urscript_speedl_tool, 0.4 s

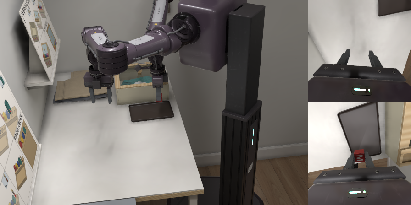R -28 998 1684, 0 100 0, 2 0 100, 29. L -260 899 1503, 0 100 0, 99 0 -12, 58. Base. Camera 1096, -3 52 85, 100 5 0

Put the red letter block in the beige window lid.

speedl(in_tool([-0.003, 0.023, -0.066, 0.01, 0.01, -0.71]), a=5) # right
rq_move(255) # right
speedl(in_tool([0.000, 0.000, 0.000, 0.00, 0.00, 0.00]), a=5) # left
rq_move(120) # left
set_base([0.000, 0.000, 0.000])
